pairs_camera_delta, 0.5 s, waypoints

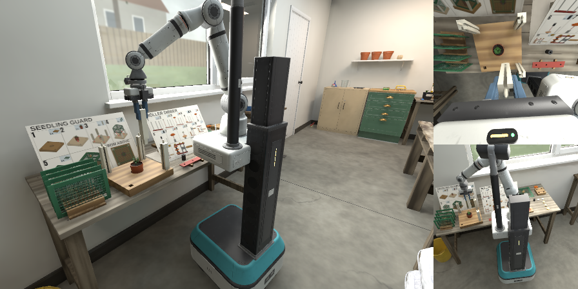R -326 -123 869, -1 94 35, 58 -28 76, 26. Base. Camera 1209, 0 -94 -35

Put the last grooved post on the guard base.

position x=-31 y=+120 z=-83 rotation rx=-0.5 ry=-0.1 rz=+0.1 grip=-10 | base forward=+0 left=+0 turn_left=+0.0
